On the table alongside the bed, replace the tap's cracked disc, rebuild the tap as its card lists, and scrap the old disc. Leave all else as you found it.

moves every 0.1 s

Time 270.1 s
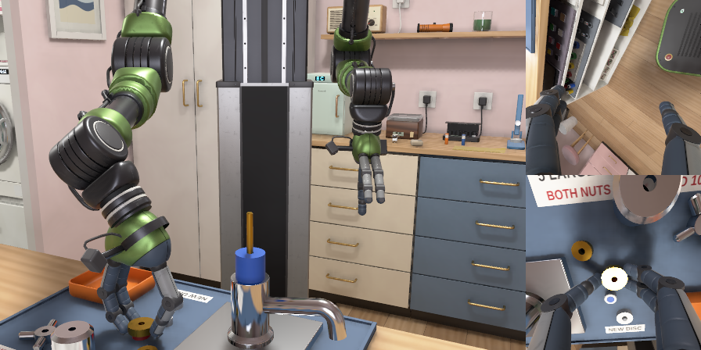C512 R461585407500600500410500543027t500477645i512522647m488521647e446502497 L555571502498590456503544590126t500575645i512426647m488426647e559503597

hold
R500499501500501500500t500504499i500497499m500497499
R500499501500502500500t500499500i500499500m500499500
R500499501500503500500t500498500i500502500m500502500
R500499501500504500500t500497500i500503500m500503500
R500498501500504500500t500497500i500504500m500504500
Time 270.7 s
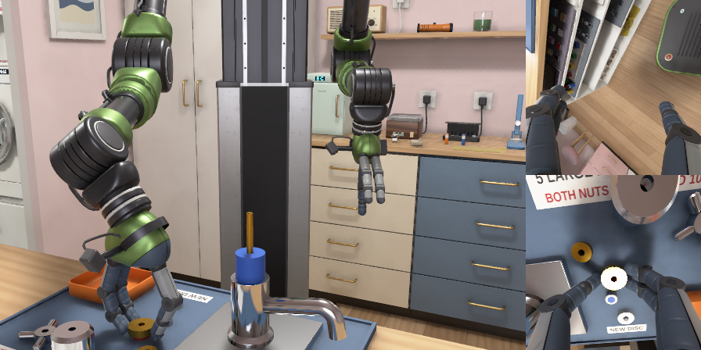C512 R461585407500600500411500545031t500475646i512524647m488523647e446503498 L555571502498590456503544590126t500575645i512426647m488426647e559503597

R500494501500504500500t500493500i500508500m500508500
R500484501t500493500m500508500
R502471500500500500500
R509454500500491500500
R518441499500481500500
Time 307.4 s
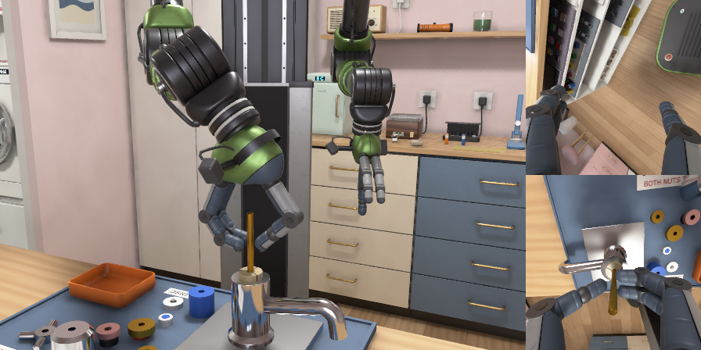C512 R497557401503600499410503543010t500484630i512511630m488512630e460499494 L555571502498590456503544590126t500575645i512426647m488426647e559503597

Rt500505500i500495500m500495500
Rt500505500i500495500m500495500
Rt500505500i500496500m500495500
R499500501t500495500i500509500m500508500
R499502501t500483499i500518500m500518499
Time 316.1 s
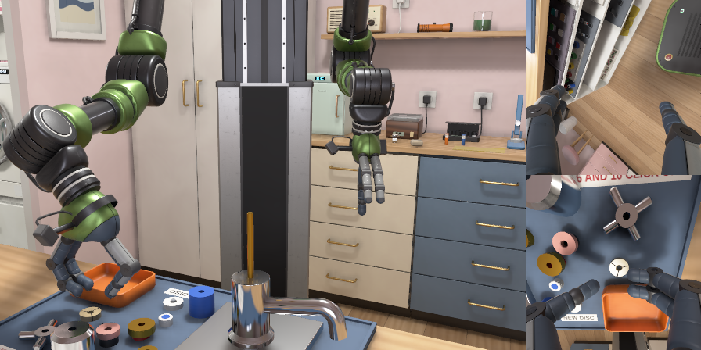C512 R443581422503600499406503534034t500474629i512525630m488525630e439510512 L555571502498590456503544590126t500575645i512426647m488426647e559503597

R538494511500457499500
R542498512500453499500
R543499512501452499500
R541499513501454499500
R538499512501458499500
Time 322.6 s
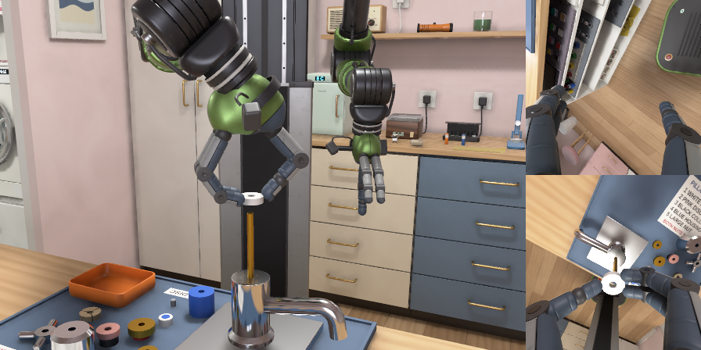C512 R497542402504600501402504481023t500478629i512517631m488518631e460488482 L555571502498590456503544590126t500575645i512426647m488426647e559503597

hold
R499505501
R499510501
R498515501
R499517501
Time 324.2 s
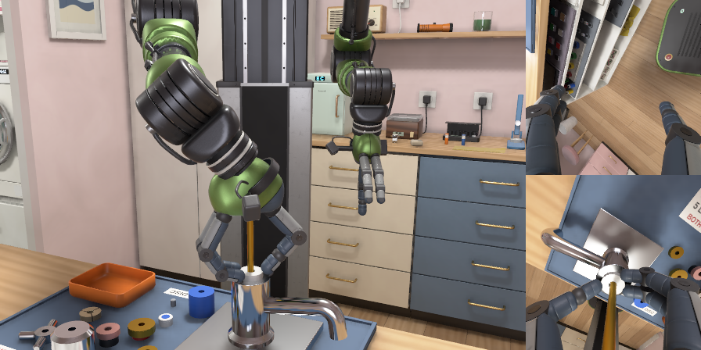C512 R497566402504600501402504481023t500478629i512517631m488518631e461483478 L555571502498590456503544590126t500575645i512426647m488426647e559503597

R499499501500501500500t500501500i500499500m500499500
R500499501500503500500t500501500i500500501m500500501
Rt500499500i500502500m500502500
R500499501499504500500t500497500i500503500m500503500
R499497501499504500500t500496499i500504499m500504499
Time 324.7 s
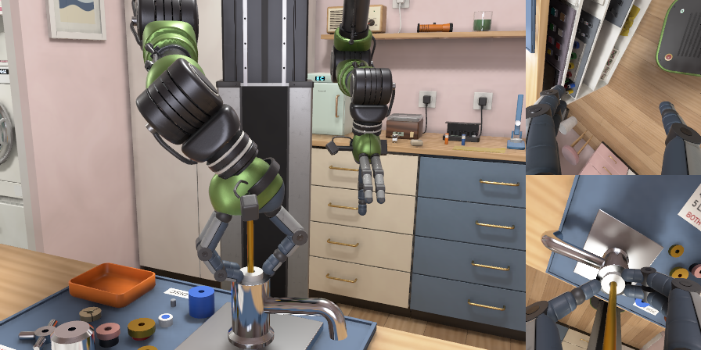C512 R497566401504600501401504485027t500476629i512519631m488520631e461484479 L555571502498590456503544590126t500575645i512426647m488426647e559503597

R499495502t500496500i500504500m500504500
R499489501500502500500t500499500i500506500m500504500
R499485501m500503500
R500482501i500503500
R500482502
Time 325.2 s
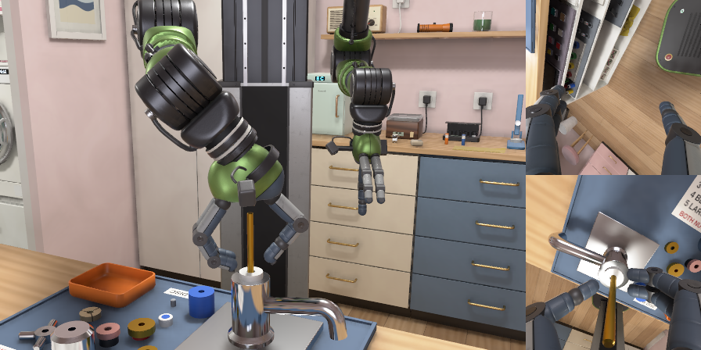C512 R497561401504600501401504487034t500474629i512525631m488525631e460487481 L555571502498590456503544590126t500575645i512426647m488426647e559503597

R500487502
hold
hold
R499499501
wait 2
Rt500498503i500502502m500502502
Rt500487511i500512510m500512510
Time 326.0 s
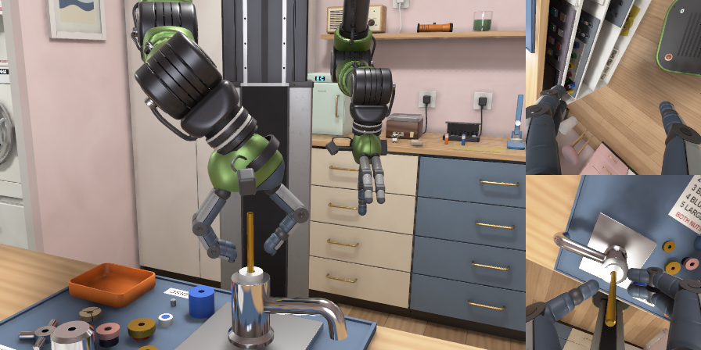C512 R497559402504600501401504487035t500473630i512525631m488525631e460488482 L555571502498590456503544590126t500575645i512426647m488426647e559503597

Rt500470517i500530516m500530516
Rt500459513i500537514m500537514
Rt500466505i500532506m500532506
hold
Rt500491499i500511499m500511499
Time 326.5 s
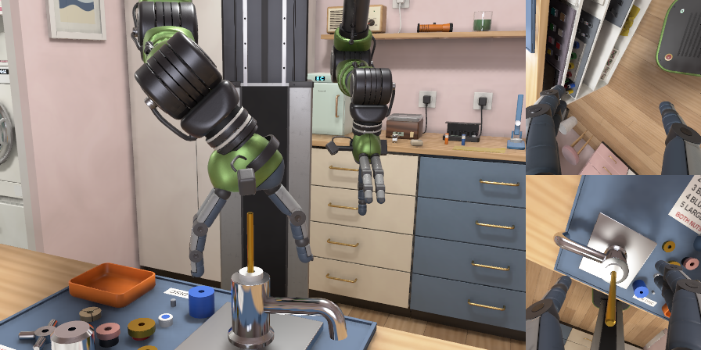C512 R497559402504600501401504487122t500429646i512568648m488568648e460488482 L555571502498590456503544590126t500575645i512426647m488426647e559503597

Rm500506499
hold
R500493501t500510500i500491500m500491500
R500483501t500512500i500488500m500488500
R500469501t500511499i500490499m500489499
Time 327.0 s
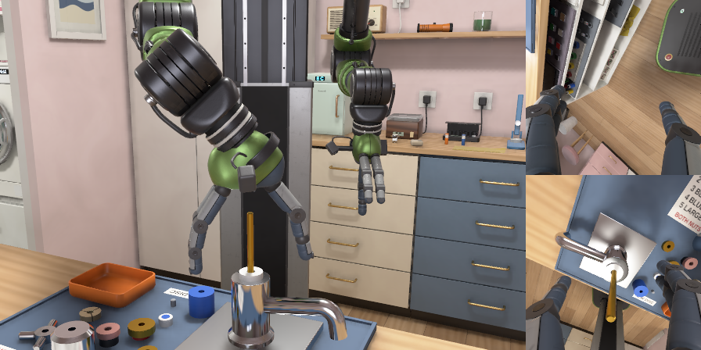C512 R497557402504600501401504487115t500433646i512565648m488565647e460489483 L555571502498590456503544590126t500575645i512426647m488426647e559503597

R499456501t500510499i500491499m500490499
R498448501t500511500i500490500m500489500
R497445501t500512500i500488500m500488500
R485455502500506500500t500512500i500488500m500488500
R465473503501517500500t500512500i500489500m500488500
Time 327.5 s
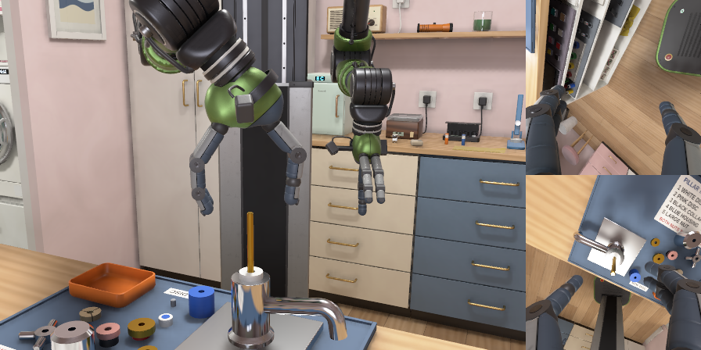C512 R496538401504600500401504488083t500449646i512550647m488549647e460490484 L555571502498590456503544590126t500575645i512426647m488426647e559503597

R447497504501528501500t500512500i500488500m500488500
R437519504501535501500t500512500i500488500m500488500
R438537504501537502500t500512500i500488500m500488500
R443550503500537502500t500511500i500488500m500490500
R450557503500537502500t500504500i500497500m500497500
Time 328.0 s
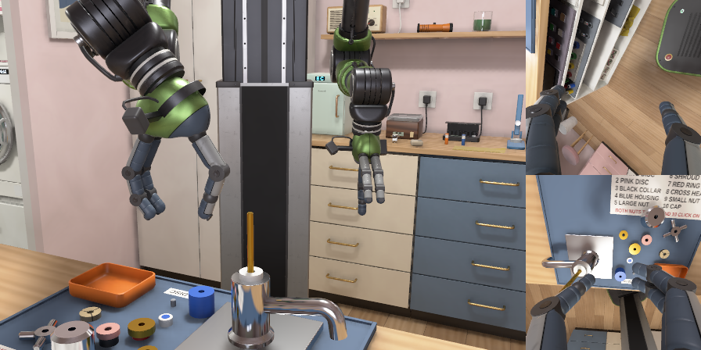C512 R473545403503600500406503533048t500467646i512533647m488532647e450500494 L555571502498590456503544590126t500575645i512426647m488426647e559503597

R454561503500536502500t500503500i500497500m500497500
R457560503500535502500t500502500i500498500
R459558503500533502500t500506499i500495499m500495499
R464550502500528501500t500502500i500498500m500498500
R472539502499522501500i500499500
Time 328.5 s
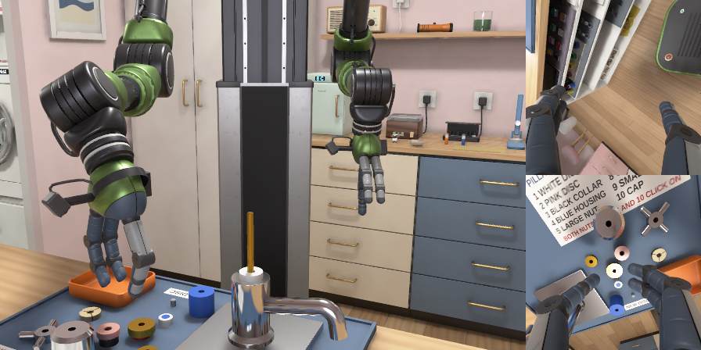C512 R455570403501600501433500574038t500473645i512528646m488527646e445505502 L555571502498590456503544590126t500575645i512426647m488426647e559503597

R481526502499515501500t500498500
hold
hold
hold
hold
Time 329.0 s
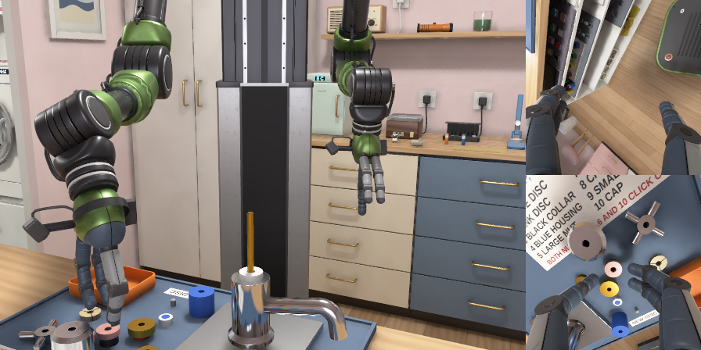C512 R450576404500600500443500582040t500471645i512528647m488528647e444506503 L555571502498590456503544590126t500575645i512426647m488426647e559503597

hold
hold
R501509500
R502518499
R502523499
R501520500
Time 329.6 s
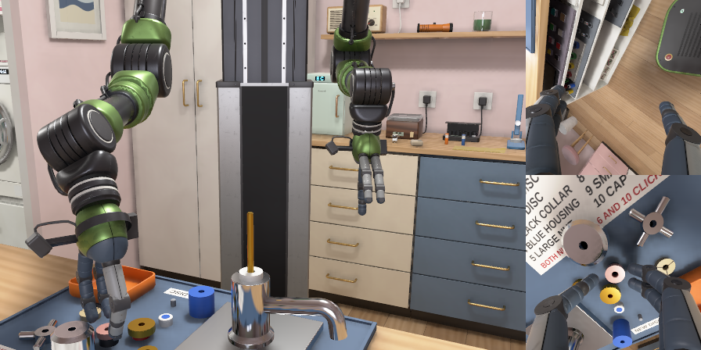C512 R451581403500600500443500582040t500471645i512528647m488528647e444505502 L555571502498590456503544590126t500575645i512426647m488426647e559503597

R500513501
hold
R500501501
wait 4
R501499500
hold
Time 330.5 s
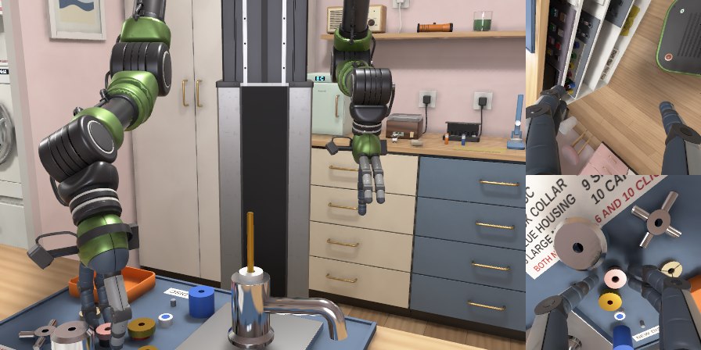C512 R451584403500600500443500582040t500471645i512528647m488528647e444505501 L555571502498590456503544590126t500575645i512426647m488426647e559503597

hold
hold
Rt500504500i500496500m500496500
Rt500505500i500495500m500495500
Ri500495500m500495500
Rt500504500i500495500m500495500
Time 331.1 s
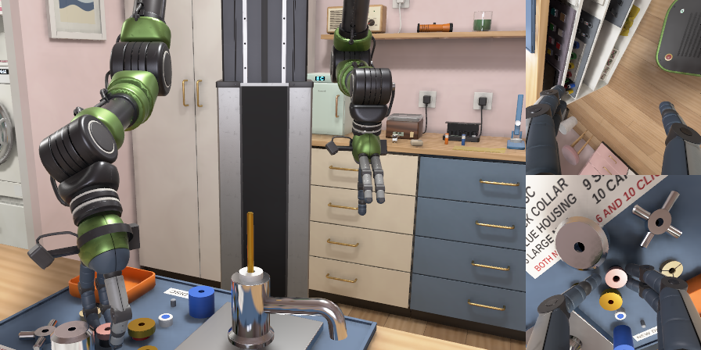C512 R451584403500600500443500582032t500475645i512524647m488524647e444504501 L555571502498590456503544590126t500575645i512426647m488426647e559503597

Rt500504500i500495500m500495500
Rt500504500i500495500m500495500
Rt500504500i500495500m500495500
Rt500499500i500495500m500495500
Rt500502499i500498499m500498499
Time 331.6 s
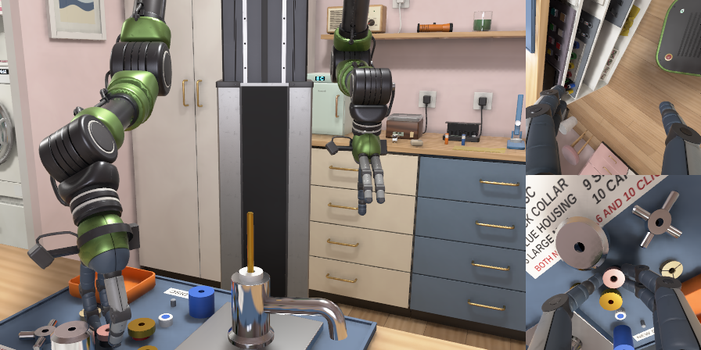C512 R451584403500600500443500582023t500478646i512519647m488518647e444504501 L555571502498590456503544590126t500575645i512426647m488426647e559503597

Rt500506498i500497498m500497498
Rt500511497i500496498m500496498
Ri500495498m500495498
Rt500508497i500494498m500494498
Rt500507498i500493498m500493498
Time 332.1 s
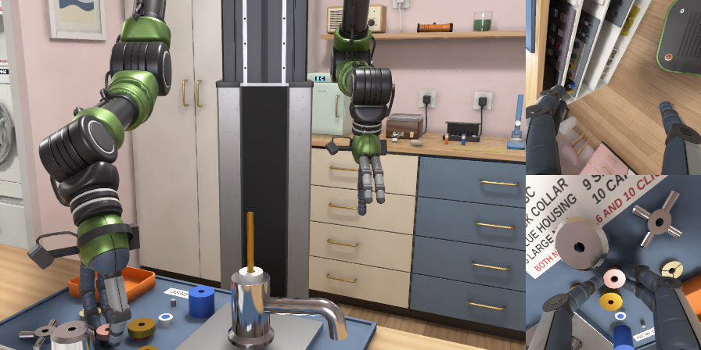C512 R451584403500600500443500582021t500480645i512519646m488519646e444504501 L555571502498590456503544590126t500575645i512426647m488426647e559503597

R500497501
R501488501
R504477501
R514464501
R525454501
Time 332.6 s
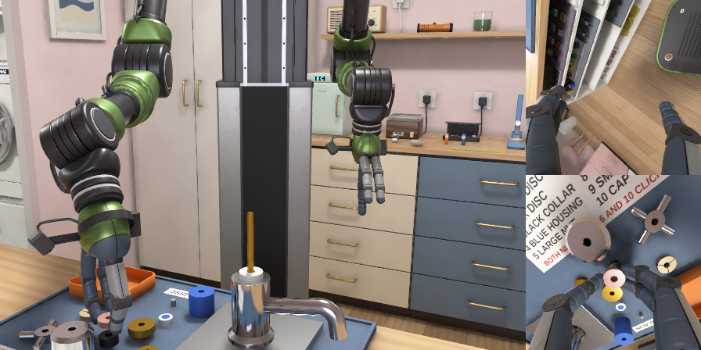C512 R452578403500600500443500582021t500480645i512519646m488518646e445506502 L555571502498590456503544590126t500575645i512426647m488426647e559503597

R537447500
R544443499
R548443499
R550443499
R552444500
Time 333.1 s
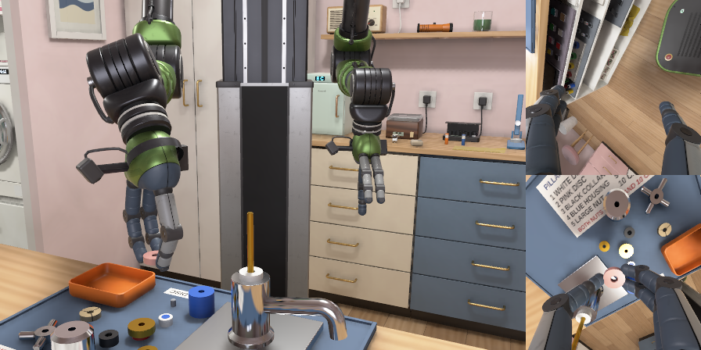C512 R470556402500600499443500582021t500480645i512519646m488518646e451506503 L555571502498590456503544590126t500575645i512426647m488426647e559503597

R554448500
R555458500
R555469499
R547482500
R537491500
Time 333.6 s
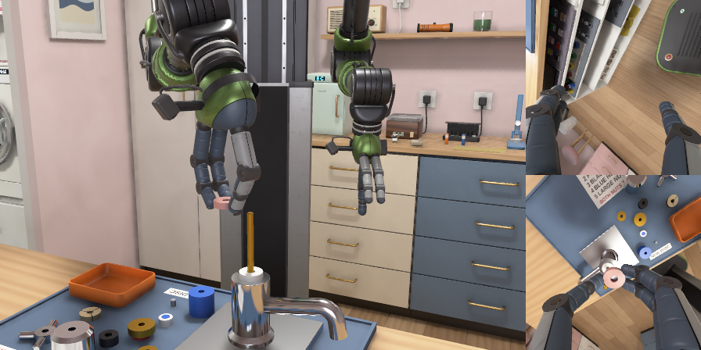C512 R492540401500600500443500582021t500480645i512519646m488518646e460501498 L555571502498590456503544590126t500575645i512426647m488426647e559503597

R521497501
R510499501
hold
hold
hold
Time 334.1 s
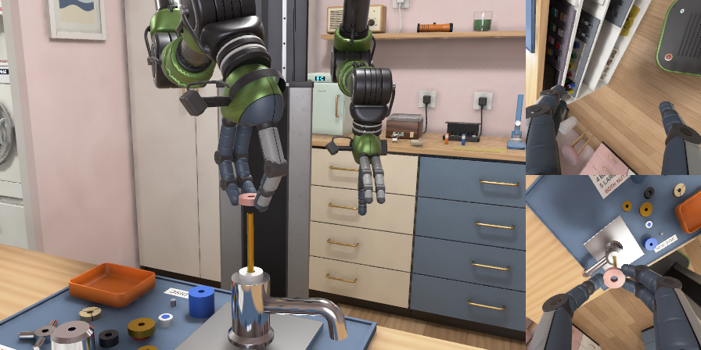C512 R498539401500600500443500582021t500480645i512519646m488518646e463500497 L555571502498590456503544590126t500575645i512426647m488426647e559503597

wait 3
R499499501
hold
hold
R499504502
R500509502
R500514502
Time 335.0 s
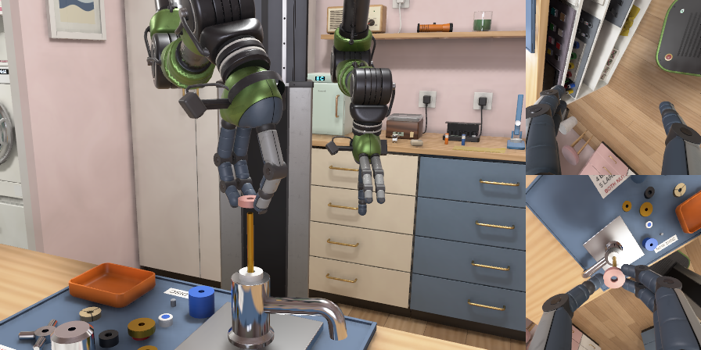C512 R497540402500600500443500582021t500480645i512519646m488518646e462501497 L555571502498590456503544590126t500575645i512426647m488426647e559503597

R500516501
R499523501
R499531501
R500538501
R500540501
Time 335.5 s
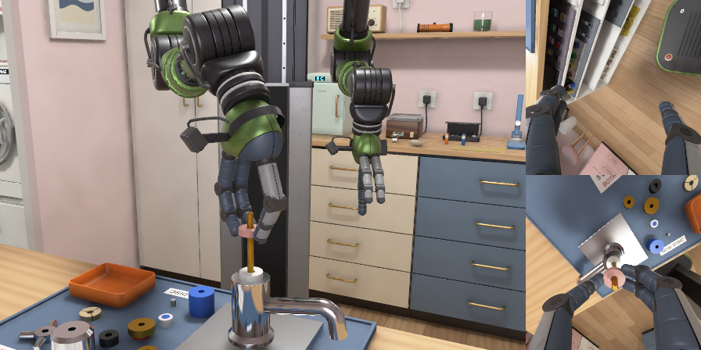C512 R497549402500600500443500582021t500480645i512519646m488518646e462502499 L555571502498590456503544590126t500575645i512426647m488426647e559503597

R500534501
R500526501
R499514501
R499506501
hold
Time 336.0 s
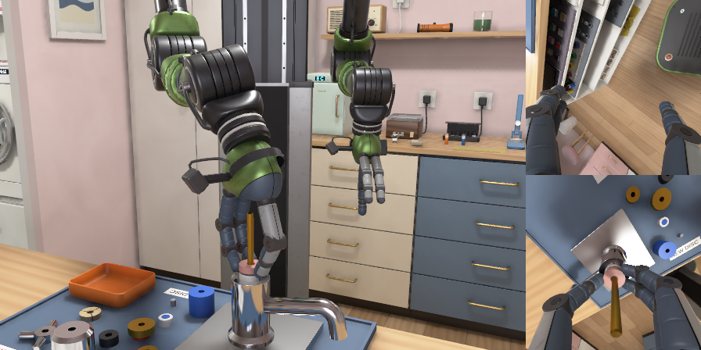C512 R498561402500600500443500582021t500480645i512519646m488518646e462502499 L555571502498590456503544590126t500575645i512426647m488426647e559503597

hold
hold
R500499501500501500500t500505499i500495499m500495499
R500499501500502500500t500502500i500498500m500498500
R500499501500503500500t500499500i500501500m500501500
R500499501500504500500t500498500i500502500m500502500
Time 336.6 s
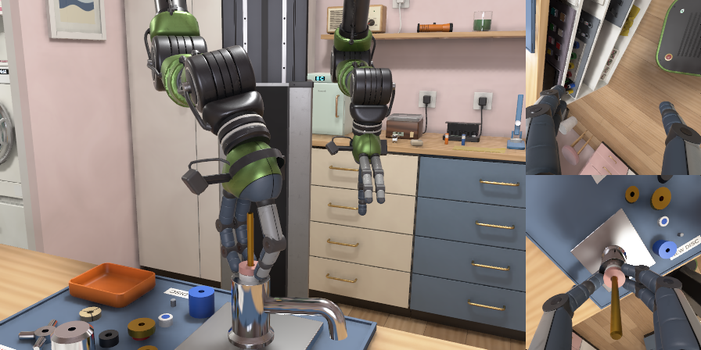C512 R498561402500600500444500583023t500479645i512519647m488519647e462502499 L555571502498590456503544590126t500575645i512426647m488426647e559503597

R500498501500504500500t500497500i500503500m500503500
R500495501500504500500t500496500i500504500m500504500
R499485501t500494500i500507500m500507500
R499473501t500495500
R500460501
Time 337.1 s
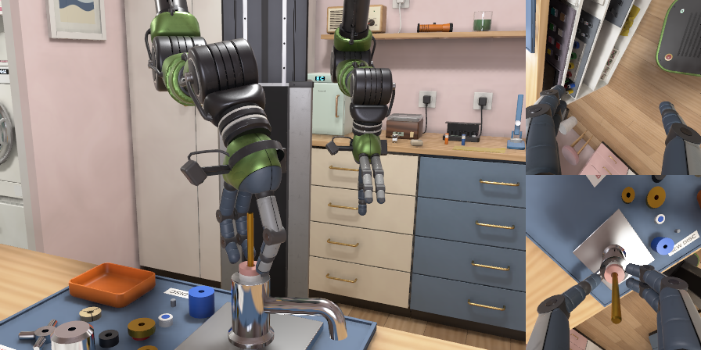C512 R498559402500600500448500586034t500474645i512525647m488525647e462502499 L555571502498590456503544590126t500575645i512426647m488426647e559503597

R499450501t500498500
R499444501
R495445501
R480460502
R461480502500499500500
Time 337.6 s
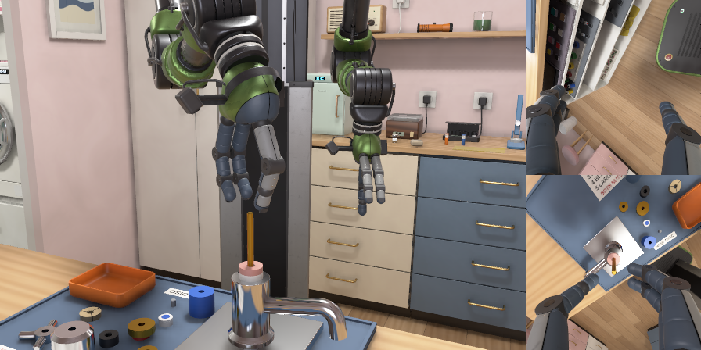C512 R497539402500600500448500586040t500471646i512528647m488527647e462501498 L555571502498590456503544590126t500575645i512426647m488426647e559503597

R446509503500498500500
R440531503
R441550504501498500500
R445558503500498500500
R449562503500497500500
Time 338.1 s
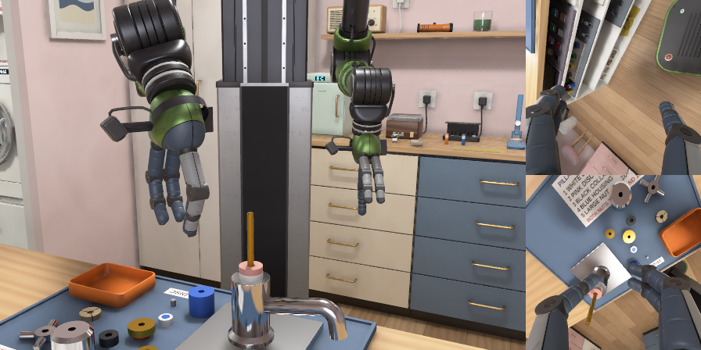C512 R476546402500600500446500584040t500471646i512528647m488527647e453505502 L555571502498590456503544590126t500575645i512426647m488426647e559503597

R451562503
R452559503500498500500
R455555503
R463545503499498500500
R473533503
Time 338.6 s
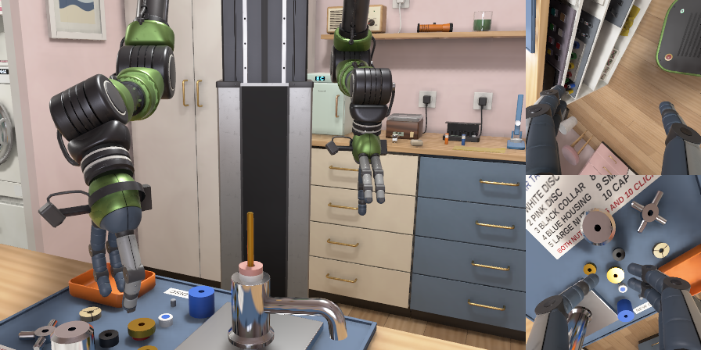C512 R456571403501600501444500583040t500471646i512528647m488527647e445506503 L555571502498590456503544590126t500575645i512426647m488426647e559503597

R485518502
R493508501500500501500
hold
R500499501
hold
